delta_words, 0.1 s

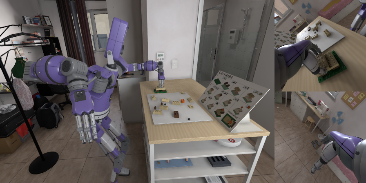R -180 288 393, 0 100 0, 38 0 -92, 96, tips 15 -12 123, 21 106 124, 4 106 125, -13 107 122. L 214 489 1329, 0 100 0, 0 0 100, 57, tips 16 -9 124, 24 -81 125, 6 -81 125, -10 -43 55. Base. Camera 553, -2 38 93, 100 6 0

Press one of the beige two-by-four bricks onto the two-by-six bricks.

R right 1 away 1 tipaway 0t500500500 L down 1 away 1 tipaway 0 close 15t500499500i500500501m500501500r500500500 B500500500
